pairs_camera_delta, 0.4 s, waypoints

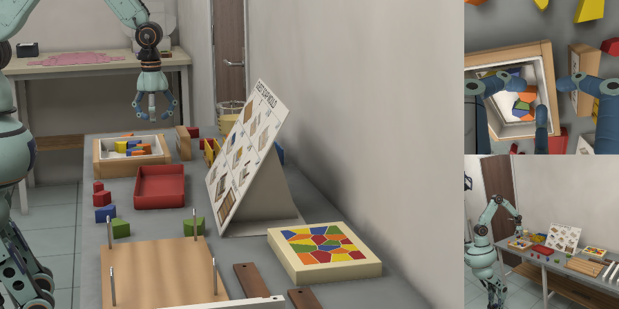R -228 -100 2249, 4 97 25, 88 9 -47, 43, tips 0 -30 132, 26 14 133, -26 15 133. Base. Camera 586, -3 -96 -26

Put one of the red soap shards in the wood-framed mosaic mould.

position x=+47 y=-19 z=+95 rotation rx=+1.4 ry=+34.8 rz=+9.3 thumb thumb_x=+0 thumb_y=+0 thumb_z=+0 index index_x=+0 index_y=+0 index_z=+0 middle middle_x=+0 middle_y=+0 middle_z=+0 | base forward=+0 left=+0 turn_left=+0.0
